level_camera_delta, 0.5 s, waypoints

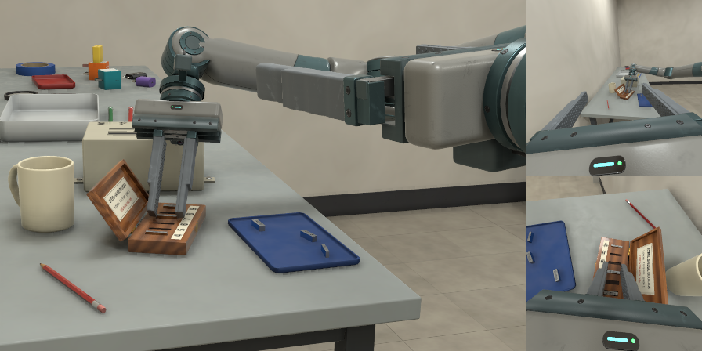R -130 391 1213, -6 77 -64, -100 0 9, 29. L 69 97 631, -48 7 87, 87 -5 48, 128. Camera 429, 1 27 96, 100 -3 0

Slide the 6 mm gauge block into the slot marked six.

R499491497501500500471 L500500500500500500500
